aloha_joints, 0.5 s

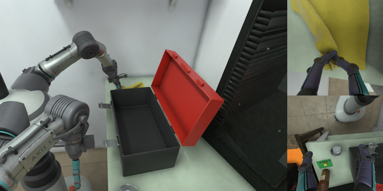R joints 161 62 50 127 -52 -95 -35, 220 -220 221, 0 0 -100, 0 100 0, 83, tips 0 -50 96, 8 49 97, -8 49 97. L joints 127 6 -36 99 63 -25 6, 361 381 47, 28 17 -95, -4 -98 -18, 0, tips 0 0 94, 8 -2 98, -8 -11 95. Torso joints 173. Camera 300 -511 634, 18 80 -57, 98 -18 6
[2.218, 0.101, -0.626, 1.727, 1.102, -0.438, 0.112, 0.00, 0.000, 0.000, 0.094, 0.008, -0.002, 0.098, -0.008, -0.011, 0.095, 2.814, 1.086, 0.876, 2.211, -0.906, -1.658, -0.612, 1.00, 0.000, -0.050, 0.096, 0.008, 0.049, 0.097, -0.008, 0.049, 0.097, 0.173]

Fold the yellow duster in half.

[2.191, 0.091, -0.550, 1.773, 1.158, -0.289, 0.069, 0.00, 0.000, -0.025, 0.070, 0.008, 0.026, 0.076, -0.008, 0.007, 0.086, 2.814, 1.086, 0.876, 2.211, -0.906, -1.658, -0.612, 1.00, 0.000, -0.050, 0.096, 0.008, 0.049, 0.097, -0.008, 0.049, 0.097, 0.173]
